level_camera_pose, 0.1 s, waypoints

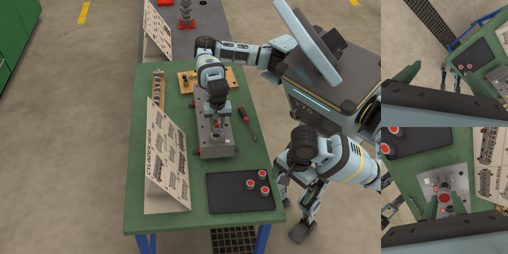R 74 1055 1013, 0 100 0, -100 0 -7, 33. L 273 890 584, 0 100 0, -63 0 78, 110. Base. Camera 1229, -3 72 69, 100 4 0
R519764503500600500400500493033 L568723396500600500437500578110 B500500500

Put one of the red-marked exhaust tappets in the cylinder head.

R519770503500600500400500493000 L569722396500600500437500578110
